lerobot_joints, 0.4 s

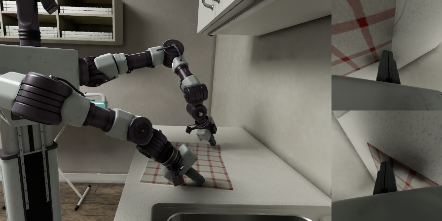R joints 85 -17 -116 62 -19 -13 25, 569 323 6, 39 66 -64, -40 -51 -77, 0. L joints -52 120 8 99 -52 -22 134, 410 646 4, 11 56 -82, -24 81 53, 0. Torso joints 746. Camera 920 -232 376, -68 71 -21, 72 69 3
{"right_j1.pos": 84.6, "right_j2.pos": -17.3, "right_j3.pos": -116.3, "right_j4.pos": 62.4, "right_j5.pos": -18.8, "right_j6.pos": -12.9, "right_j7.pos": 24.7, "right_grip.pos": 0, "left_j1.pos": -52.2, "left_j2.pos": 120.1, "left_j3.pos": 8.1, "left_j4.pos": 98.6, "left_j5.pos": -52.4, "left_j6.pos": -21.8, "left_j7.pos": 133.7, "left_grip.pos": 0, "t1.pos": 745.9}

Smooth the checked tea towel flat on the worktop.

{"right_j1.pos": 85.6, "right_j2.pos": -16.6, "right_j3.pos": -112.1, "right_j4.pos": 62.3, "right_j5.pos": -22.3, "right_j6.pos": -12.3, "right_j7.pos": 23.1, "right_grip.pos": 14, "left_j1.pos": -49.2, "left_j2.pos": 120.7, "left_j3.pos": 7.8, "left_j4.pos": 96.3, "left_j5.pos": -53.6, "left_j6.pos": -18.6, "left_j7.pos": 131.2, "left_grip.pos": 14, "t1.pos": 745.5}
